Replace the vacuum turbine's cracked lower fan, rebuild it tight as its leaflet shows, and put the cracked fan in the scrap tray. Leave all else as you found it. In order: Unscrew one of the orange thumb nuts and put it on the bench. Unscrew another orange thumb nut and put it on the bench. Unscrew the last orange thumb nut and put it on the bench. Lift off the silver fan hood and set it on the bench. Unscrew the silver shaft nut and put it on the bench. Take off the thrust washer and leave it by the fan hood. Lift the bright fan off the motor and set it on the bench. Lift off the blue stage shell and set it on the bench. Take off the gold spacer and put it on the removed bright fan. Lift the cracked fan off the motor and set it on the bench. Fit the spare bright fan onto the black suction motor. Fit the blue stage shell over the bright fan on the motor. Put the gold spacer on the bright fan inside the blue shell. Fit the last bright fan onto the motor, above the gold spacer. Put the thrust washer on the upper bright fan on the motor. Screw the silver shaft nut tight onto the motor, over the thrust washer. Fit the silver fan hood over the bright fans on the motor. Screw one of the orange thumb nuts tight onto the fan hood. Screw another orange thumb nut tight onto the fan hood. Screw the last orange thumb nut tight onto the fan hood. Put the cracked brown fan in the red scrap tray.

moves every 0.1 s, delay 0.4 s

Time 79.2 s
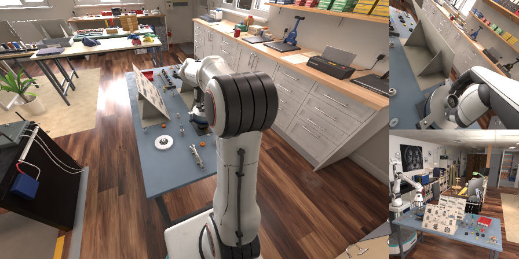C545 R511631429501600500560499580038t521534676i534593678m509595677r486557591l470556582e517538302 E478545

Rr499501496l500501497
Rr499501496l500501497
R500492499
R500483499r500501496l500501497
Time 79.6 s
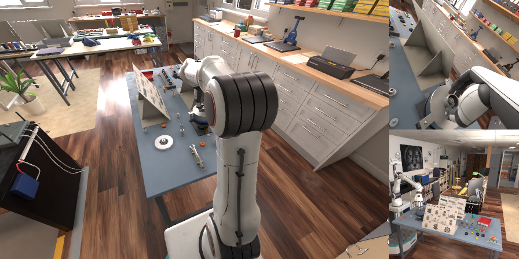C545 R511631429501600500560499580037t521535677i534592678m509595677r486557586l470557578e517538302 E478545

R501473499t502520495i498490497m500491497l500501497
R501469499t502522494i498489496m499490496r500502498
R501469499t502525494i498487497m499489496r500502499l500501499
R501471498
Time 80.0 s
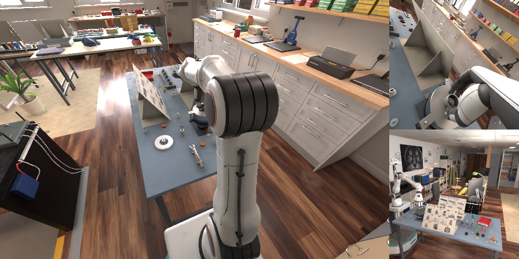C545 R511627428501600500560499580037t521535677i534592678m509595678r486558582l469558575e517538301 E478545

R505476496500502500500i498487497r499502499
R511483492500505500500i498487496
R519491487499507500500
R526496482500509500500
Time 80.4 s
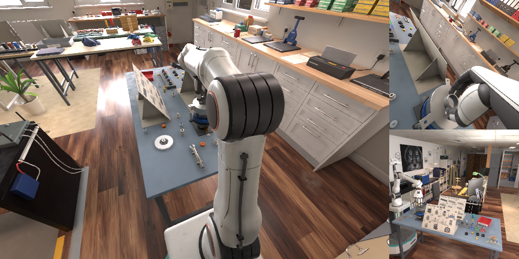C545 R511615428501600500560499580037t521536677i534593678m508595677r486560580l469560572e518537299 E478545

R533499478500512500500
R539500473499514500500
R543502471499516500500
R542504472500516500500
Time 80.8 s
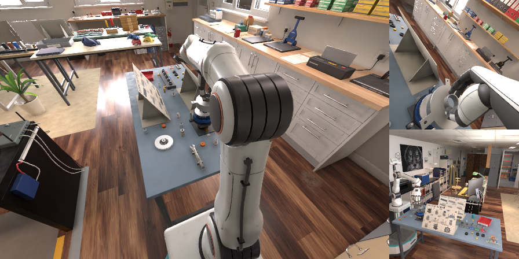C545 R519611423500600501568499573037t521535677i534592678m508594677r485561580l469560572e520536294 E478545

R536505476500513499500
R529506480499511499500
R523511484499509499500
R517518489499506499500
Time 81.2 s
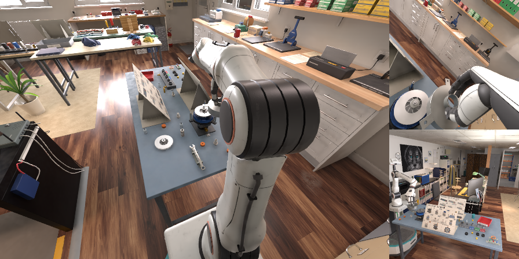C545 R536612412499600501583500555037t521535677i534592678m508594677r485561580l469560572e522534287 E478545

R512529492499504499500
R508539494499503499500
R507548495499503499500
R506553495500503500500
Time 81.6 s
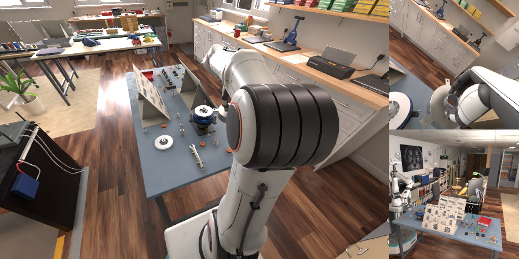C545 R547617405499600501590500544037t521535677i534592678m508594677r485561580l469560572e523533284 E478545

R505552496
R504544497
R502534497500501499500
R500524498
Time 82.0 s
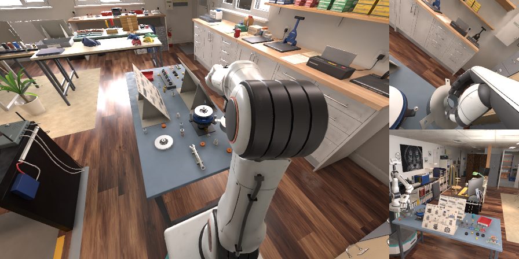C545 R550638403500600499592500540037t521535677i534592678m508594677r485561580l469560572e524534290 E478545

R499515499501500500500
R500510499
R500504499
R500501499
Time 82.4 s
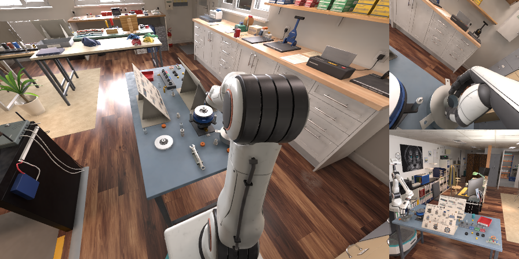C545 R551654402501600499592500539037t521535677i534592678m508594677r485561580l469560572e524536297 E478545

hold
hold
R500501499t501515497i499493498m500493498
Rt500502500i500499500m500499500
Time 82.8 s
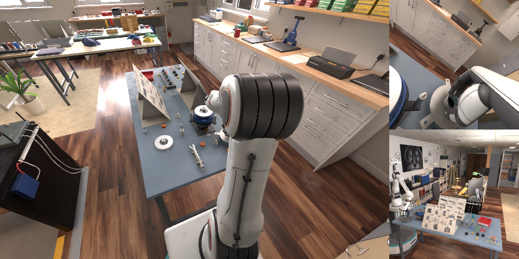C545 R551657402500600500592500539039t521534677i534593678m508595678r485561580l469560572e524536298 E478545

Rt500499500i500501500m500501500
Rt500499500i500501500m500502500
Rt500499500i500502500m500502500
Rt500498500i500502500m500502500
Rt500493500i500510500m500507500r500498503l501498503
Rr501496505l500498504
Rt501497500r500497509l501497508
Rt501501500r500499506l500499505
Rm501501500r500500504l500500504
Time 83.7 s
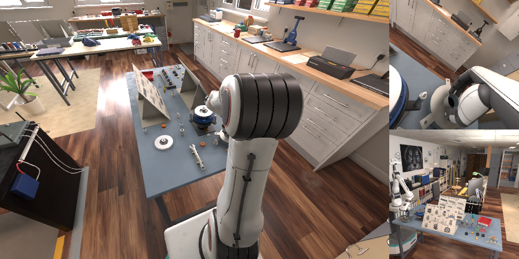C545 R551657402500600500592500539043t521532677i534596678m508598678r485561580l469560572e524537298 E478545

Rr500500503l501500502
Rr500499504l501500502
Rr500500503l501500502
Rr500500503l500500502
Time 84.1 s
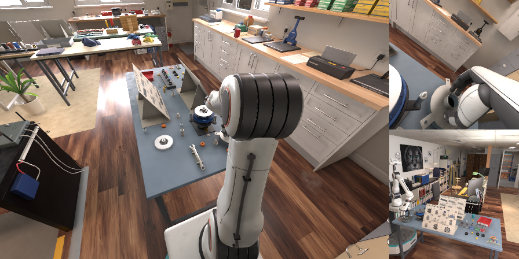C545 R551657402500600500592500539055t521528677i534604678m508604678r486558588l469557580e524537298 E478545

R500497499
R500490499l500499501
R500485499l501499501
R500484499
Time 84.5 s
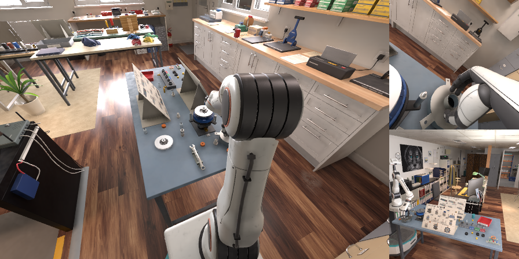C545 R551657402500600500592500539054t522529677i534604678m509604678r486557592l469557582e524537298 E478545

R500488500
hold
hold
hold
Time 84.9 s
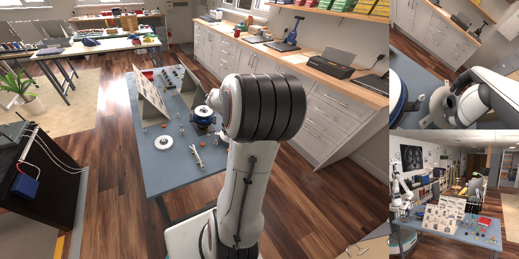C545 R551653402500600500592500539054t522529677i534604678m509604678r486557594l470556584e524536296 E478545

R500499499
Ri500501500
Rt499492501i498510502m499490495
Rt499477502i494525502m498470475
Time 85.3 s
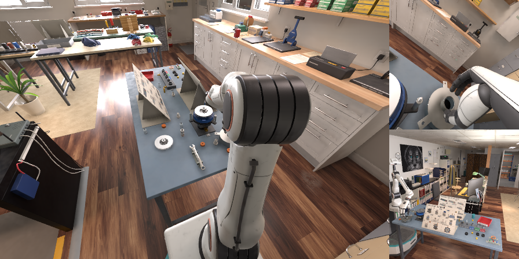C545 R551651402500600500592500539054t522529677i534604678m509604678r486557594l470556584e524536295 E478545

Rt500464500i494535500m499459446
Rt501465497i492531496m500472445
Rt501477496i493519495m501490458
Rm501499482
Ri497503499m501499490
Ri499501500
